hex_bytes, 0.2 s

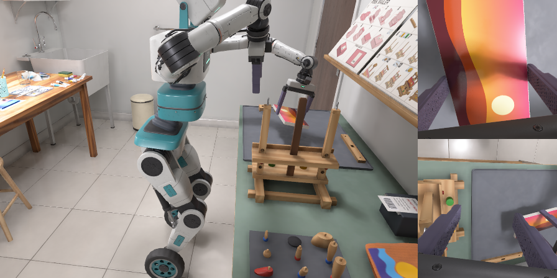R 178 264 1013, 14 93 34, 18 -36 92, 82. L 418 511 1350, -20 98 -1, -98 -20 -3, 119. Base. Camera 1379, 1 44 90, 100 -3 0

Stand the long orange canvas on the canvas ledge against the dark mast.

79BAA896E6647A895E8168C593370667F8BF55B1CF800800800
